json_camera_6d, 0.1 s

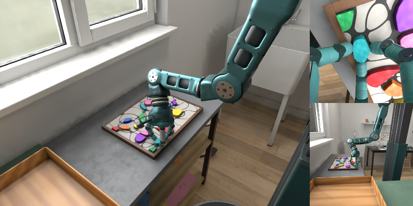R 23 141 890, 1 82 58, -10 -57 81, 29, tips 0 -23 151, 20 12 153, -19 11 152. Base. Camera 1447, -1 -81 -58
{"arm": {"position": [0.023, 0.141, 0.890], "rotation": [-0.995, 0.066, -0.077, -0.101, -0.571, 0.814], "gripper": 0.029, "thumb": [0.000, -0.023, 0.151], "index": [0.020, 0.012, 0.153], "middle": [-0.019, 0.011, 0.152]}, "base": [0.000, 0.000, 0.000]}

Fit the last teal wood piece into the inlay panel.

{"arm": {"position": [0.022, 0.142, 0.892], "rotation": [-0.995, 0.063, -0.076, -0.098, -0.577, 0.811], "gripper": 0.034, "thumb": [0.000, -0.025, 0.152], "index": [0.022, 0.012, 0.153], "middle": [-0.022, 0.012, 0.152]}, "base": [0.000, 0.000, 0.000]}
